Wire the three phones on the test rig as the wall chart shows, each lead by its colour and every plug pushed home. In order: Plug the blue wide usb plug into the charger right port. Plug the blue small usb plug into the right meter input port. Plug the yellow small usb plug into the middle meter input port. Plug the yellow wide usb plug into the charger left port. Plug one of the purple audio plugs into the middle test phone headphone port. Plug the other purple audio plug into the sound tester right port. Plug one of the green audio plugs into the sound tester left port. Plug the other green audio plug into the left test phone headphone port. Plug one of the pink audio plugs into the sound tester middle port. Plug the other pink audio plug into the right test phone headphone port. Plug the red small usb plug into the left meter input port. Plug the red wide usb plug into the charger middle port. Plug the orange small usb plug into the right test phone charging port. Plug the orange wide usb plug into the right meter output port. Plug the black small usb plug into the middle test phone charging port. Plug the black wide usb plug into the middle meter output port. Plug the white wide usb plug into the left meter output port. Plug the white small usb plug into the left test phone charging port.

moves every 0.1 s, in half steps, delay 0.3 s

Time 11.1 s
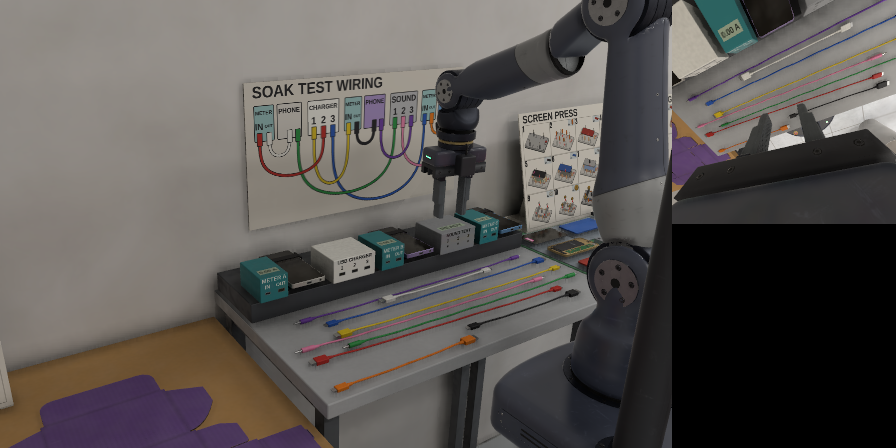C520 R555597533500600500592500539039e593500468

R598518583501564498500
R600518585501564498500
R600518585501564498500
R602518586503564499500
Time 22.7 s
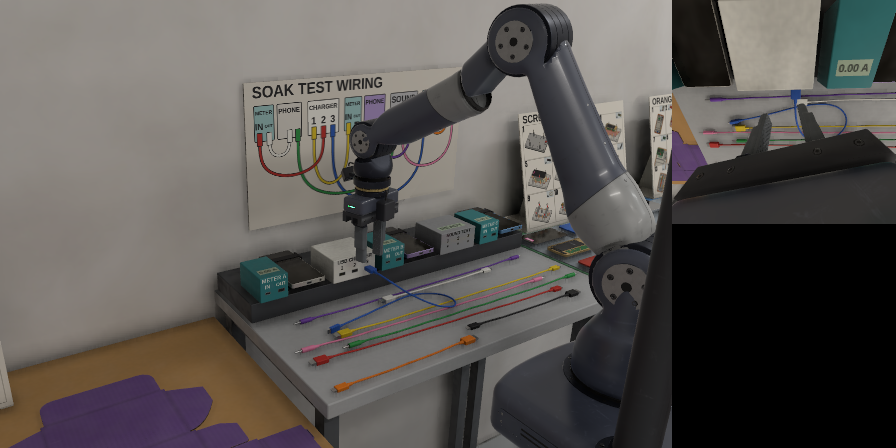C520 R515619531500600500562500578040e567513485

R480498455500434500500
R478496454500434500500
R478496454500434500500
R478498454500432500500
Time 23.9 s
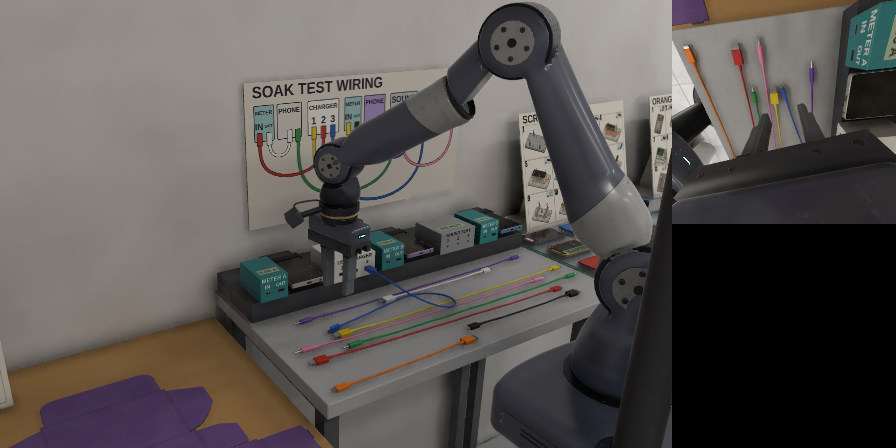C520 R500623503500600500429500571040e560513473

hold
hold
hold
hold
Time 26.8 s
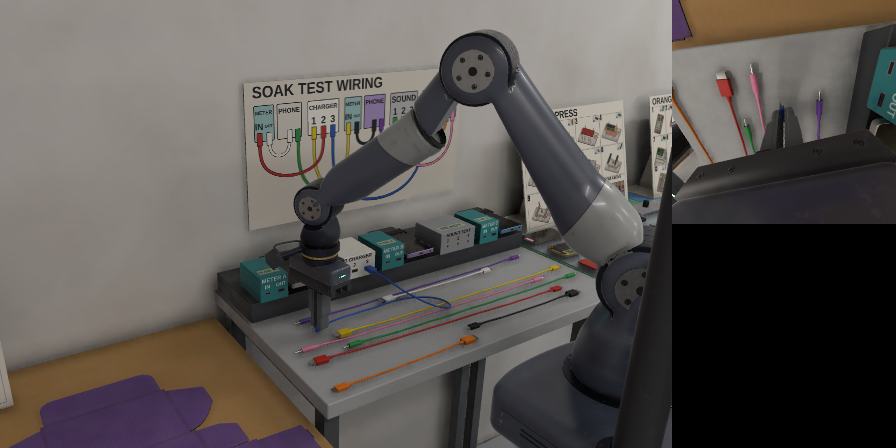C520 R491639500501600500431500573006e548522475

hold
hold
R502512501498500499514
hold
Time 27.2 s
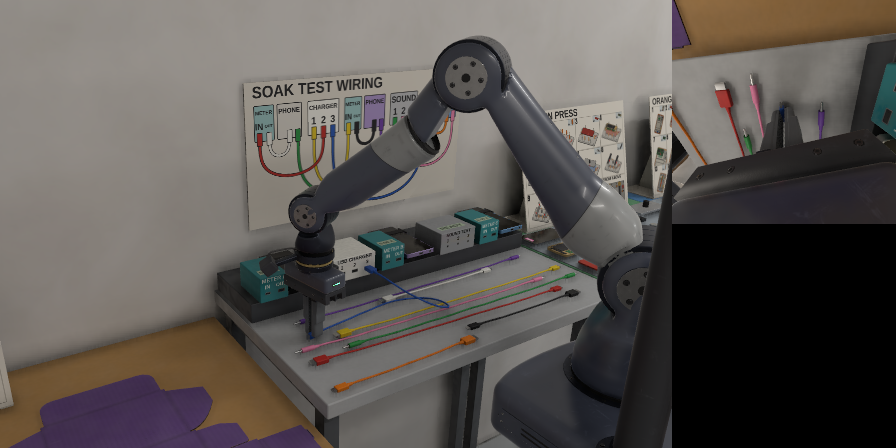C520 R489641499500600500431500573006e545524475

hold
hold
R504490501
R504476499
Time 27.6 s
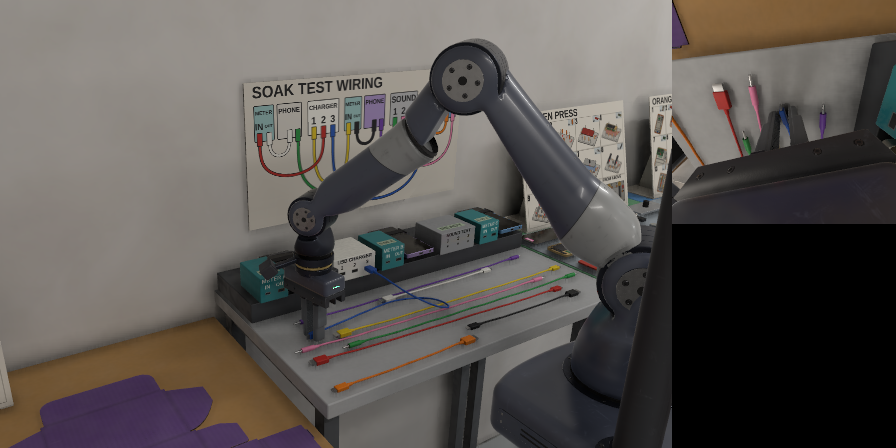C520 R489643499501600499431501573019e545525475

R503454499
R503434499
R499432497502500501520
R497450497
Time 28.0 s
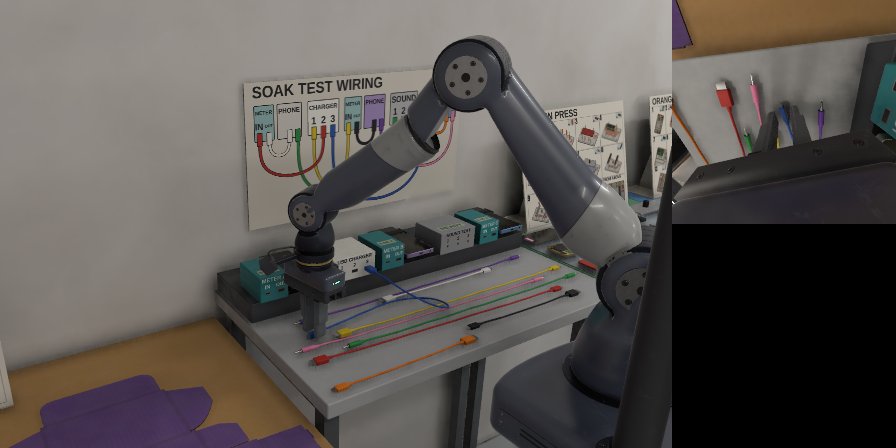C520 R489639499501600500431501573020e546524475

R497470497
hold
hold
R503500499
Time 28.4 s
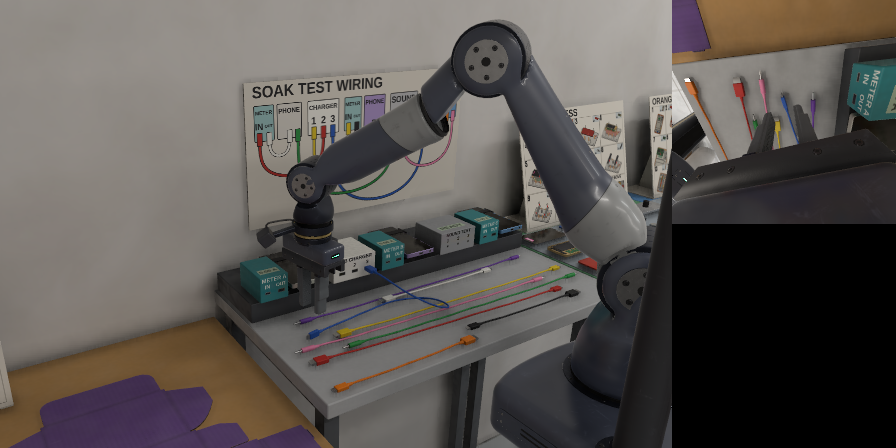C520 R489627498500600501431500573034e551519472

hold
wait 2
R504504499495500496474
R507510498490500492500
R512522496482500483500
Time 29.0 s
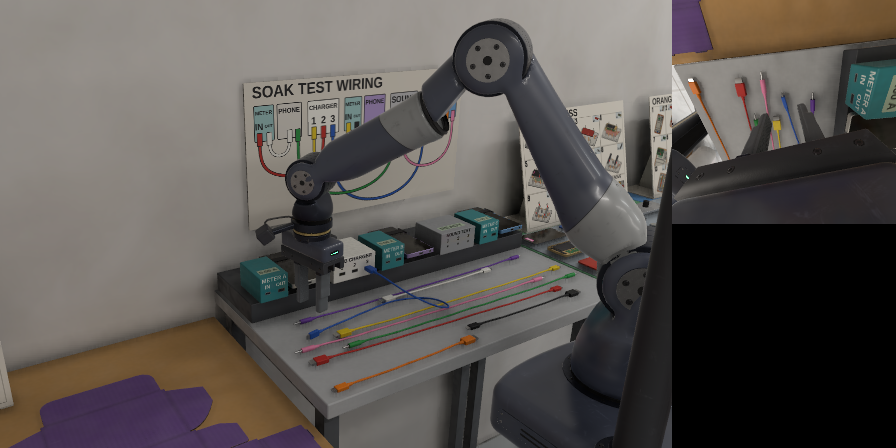C520 R489627498500600500431500573040e551518472

R516528495476500477500
R516532495474500476500
R514528496477500480500
R511522498486500487500
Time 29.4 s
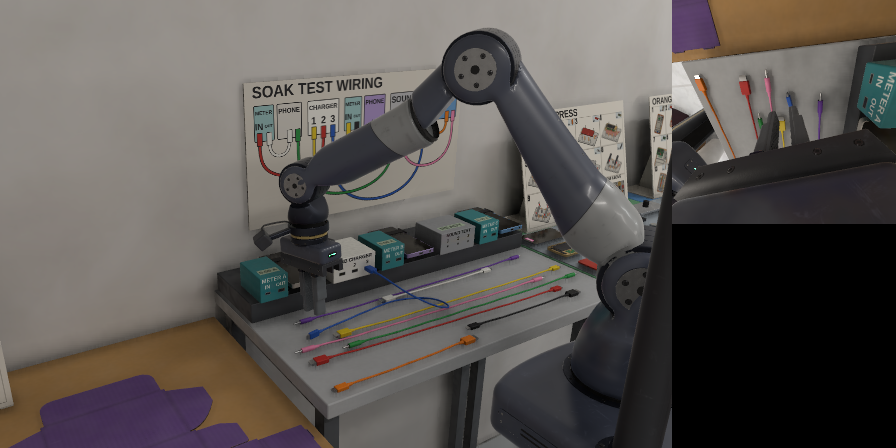C520 R490630497510599490432514572014e548521474

R507520498494500494500
R504518499
R503514499
R503506499
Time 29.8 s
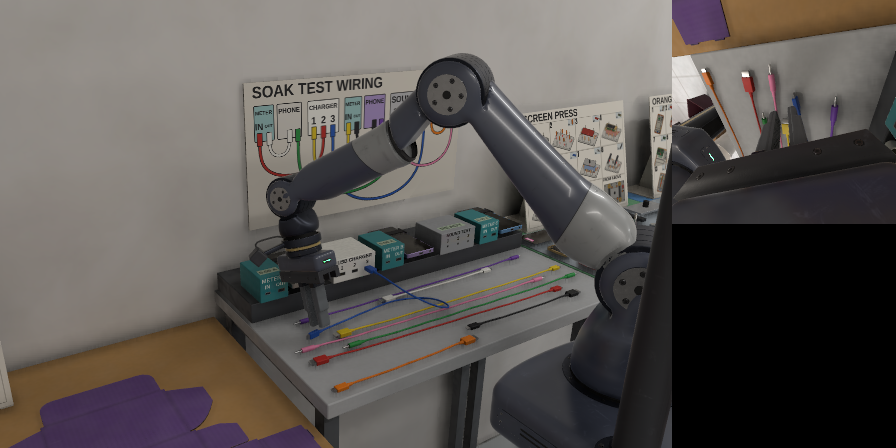C520 R492636497522595477435532569014e541531480

hold
hold
R499504502
R496504505499500502500
R496504505504500506500
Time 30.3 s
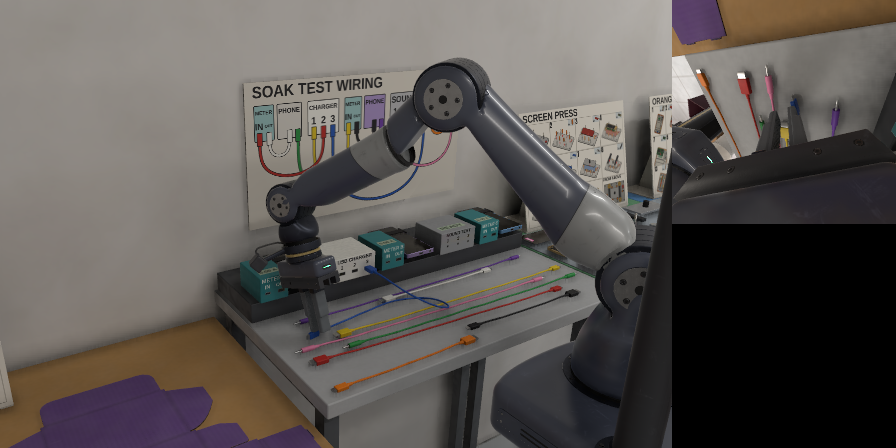C520 R492638497523594476435533569013e540532481

R497502503509500510500
R496504505516500516500
R494506506523500520500
R496508505523500520500
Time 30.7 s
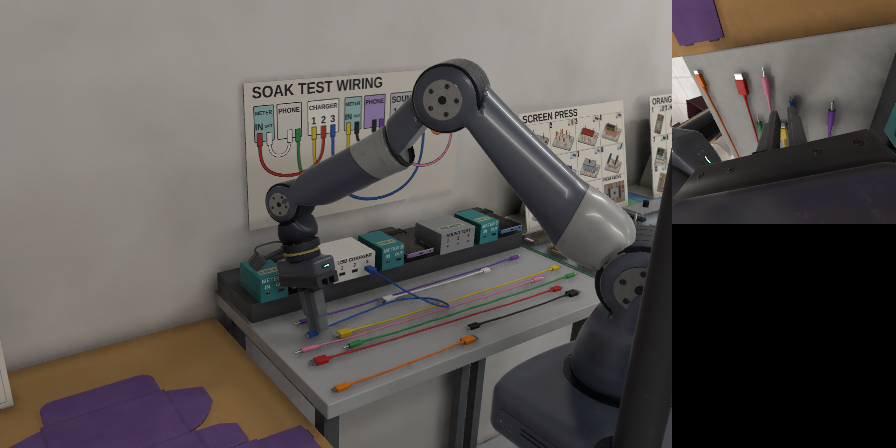C520 R492638498521595478435531569013e540532481

R496510505521500520500
R498508506514500515500
R501504503509500510500
R502502501
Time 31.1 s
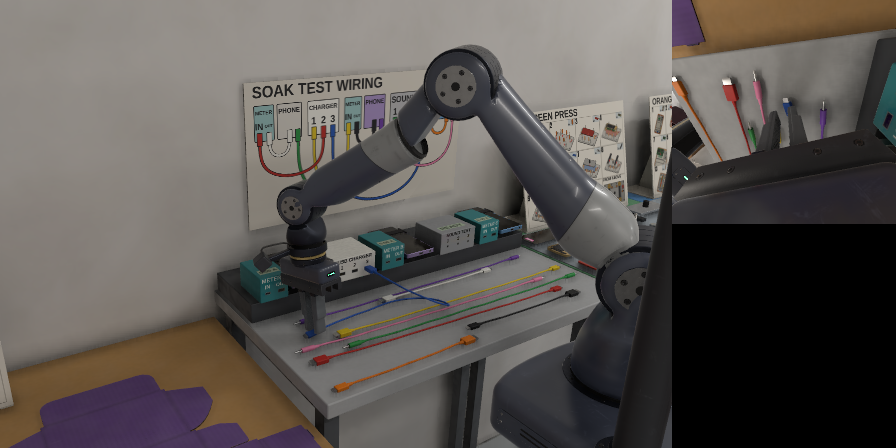C520 R490640499507600494432509573014e544526477

hold
R502502501503500503500
R502502501506500506500
R502502501513500513500
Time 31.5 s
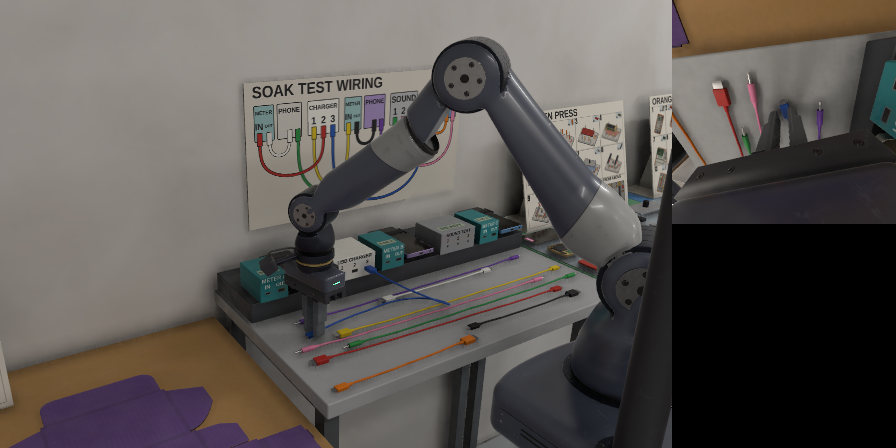C520 R489641500501600500431501573014e545525476

R501502503519500519500
R502502501521500520500
R504502499521500520500
R504500499514500513500
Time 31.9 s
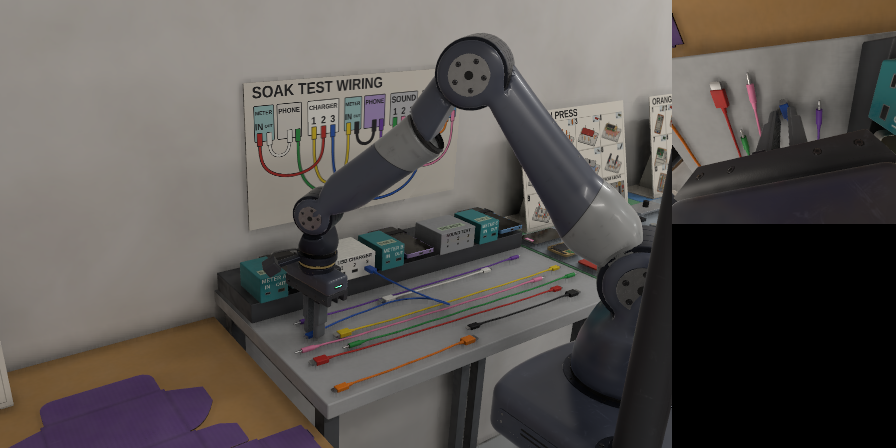C520 R489641500495600505431493573013e547523474

R504500499508500509500
R502500501505500504500
R502500501502500501500
R499498502
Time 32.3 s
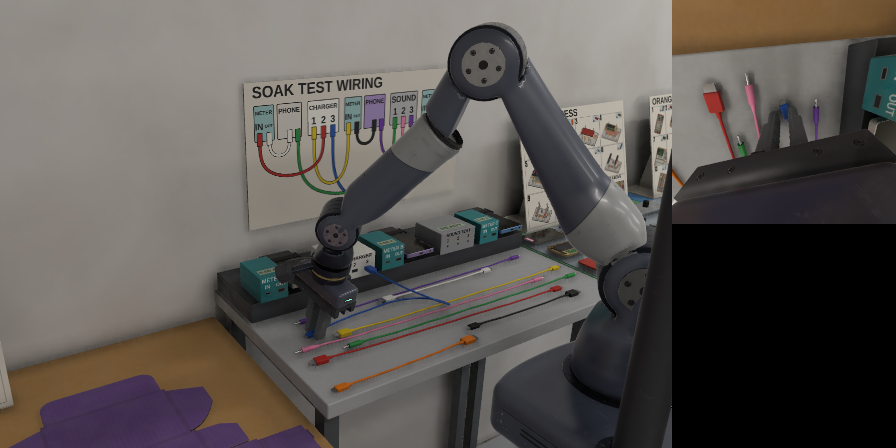C520 R489642500482596519434473570014e549519470

R497498503
R496498507
R495498509
R497498508
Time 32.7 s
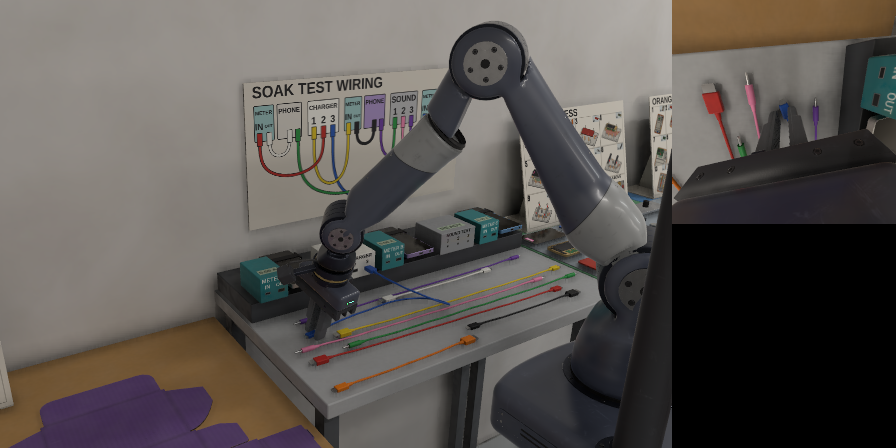C520 R489642500480596521434471569014e550519470

R498498506
hold
hold
hold
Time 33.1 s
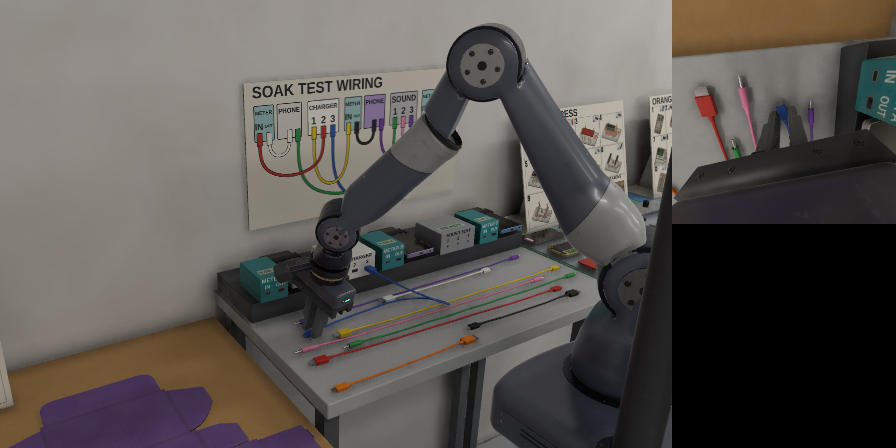C520 R488642501480596521434471570014e549520471

R502498501500500500486
hold
hold
hold
hold
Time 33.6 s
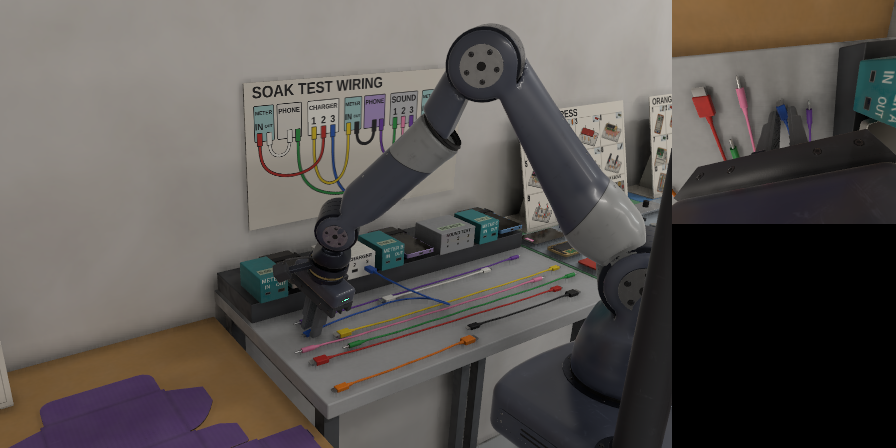C520 R488642502480596521434471570011e549520471

hold
R503500499500500500520
hold
hold
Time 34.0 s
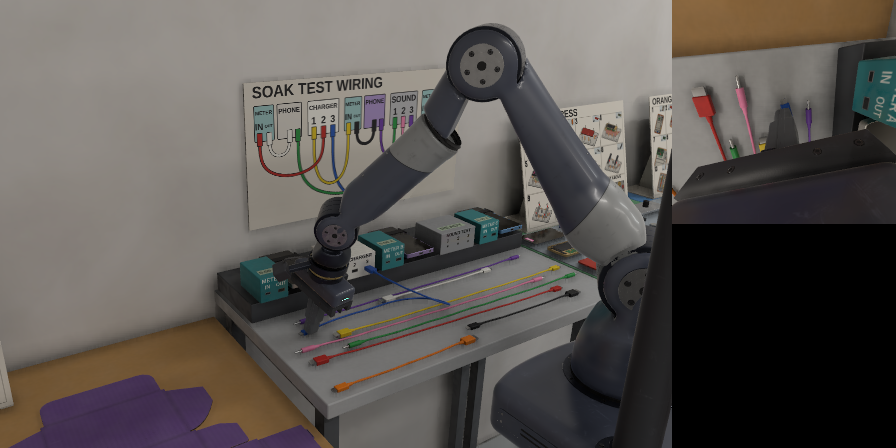C520 R488641502480596521434471570000e549520471

R502500501
hold
hold
R503494499
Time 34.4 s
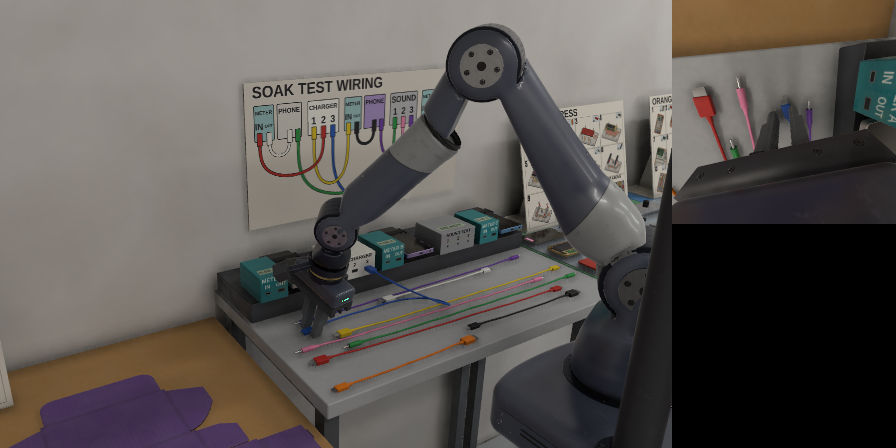C520 R488642502481596521434471570020e549520471

R505482498
R509462492
R513438487496500499500
R508436490487500489520
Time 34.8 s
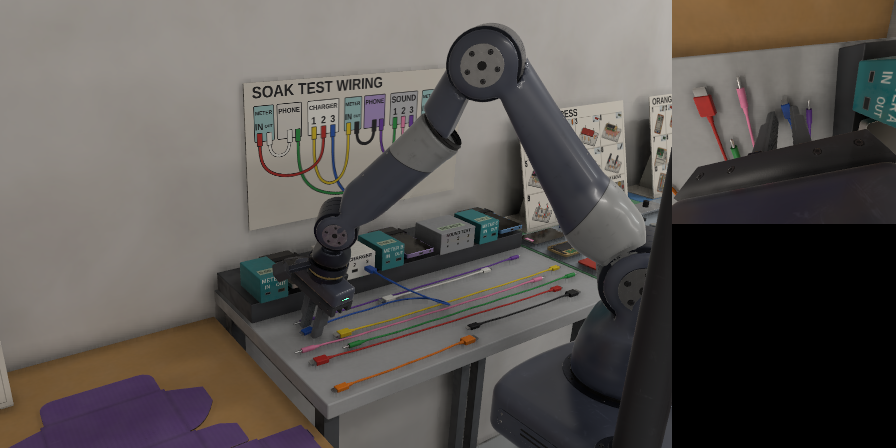C520 R488641502481596521434471570020e549520471

R492452499475500474500
R482474504470500471500
R485488506476500477500
R495496502486500487500
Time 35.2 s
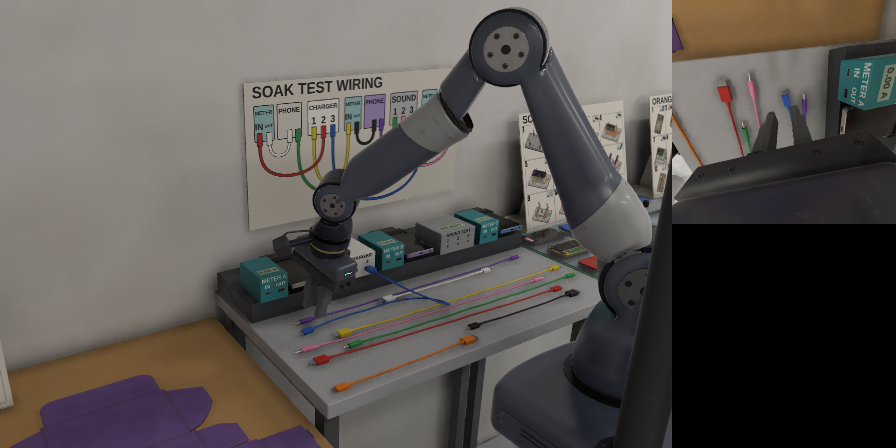C520 R489629500486598515433479571026e555514469

R500498500
hold
hold
hold
